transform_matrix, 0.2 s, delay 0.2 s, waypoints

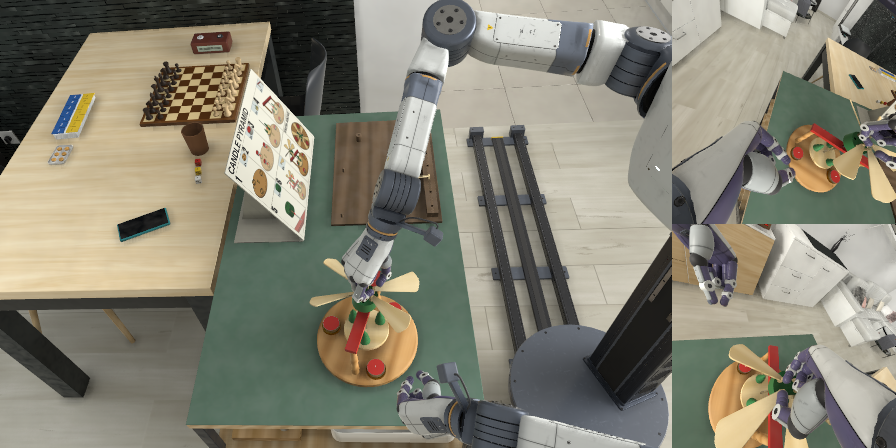R 616 -159 203, -10 -1 -100, 92 39 -9, 3, tips 18 33 106, 18 60 107, 7 43 73, -10 40 65, -22 39 59. L 621 38 194, -28 -77 -57, -91 3 41, 0, tips 15 -37 124, 16 -57 126, 6 -44 74, -10 -40 66, -22 -39 59. Base. Camera 810 367 1084, -16 -62 -77, -94 34 -9
right matrix: -0.391 0.915 -0.097 0.616 0.920 0.392 -0.011 -0.159 0.028 -0.093 -0.995 0.203; gripper: 0.003; thumb: 0.018 0.033 0.106; index: 0.018 0.060 0.107; middle: 0.007 0.043 0.073; ring: -0.010 0.040 0.065; little: -0.022 0.039 0.059
left matrix: 0.296 -0.912 -0.283 0.621 -0.637 0.032 -0.770 0.038 0.712 0.408 -0.571 0.194; gripper: 0.000; thumb: 0.015 -0.037 0.124; index: 0.016 -0.057 0.126; middle: 0.006 -0.044 0.074; ring: -0.010 -0.040 0.066; little: -0.022 -0.039 0.059
base: 0.000 0.000 0.000

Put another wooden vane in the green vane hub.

right matrix: -0.382 0.920 -0.091 0.616 0.924 0.383 -0.001 -0.161 0.033 -0.084 -0.996 0.220; gripper: 0.004; index: 0.018 0.061 0.108; middle: 0.007 0.044 0.073
left matrix: 0.297 -0.912 -0.283 0.620 -0.637 0.032 -0.770 0.037 0.712 0.409 -0.571 0.194; gripper: 0.001; middle: 0.006 -0.043 0.073; ring: -0.010 -0.040 0.065; little: -0.021 -0.039 0.059
